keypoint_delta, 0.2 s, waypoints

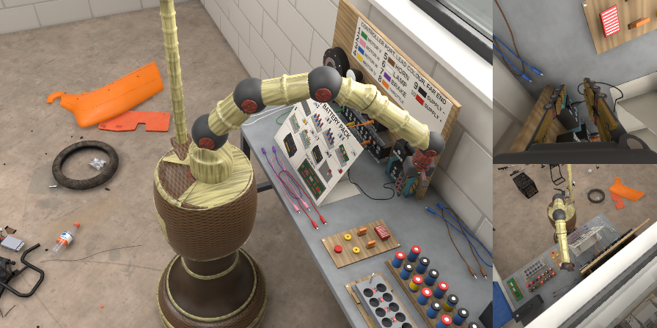R 602 1355 1180, -1 99 17, -100 -1 1, 40. Base. Camera 1483, 1 72 69, 100 -1 0

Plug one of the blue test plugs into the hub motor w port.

R513497479485499515490499480 B500500500
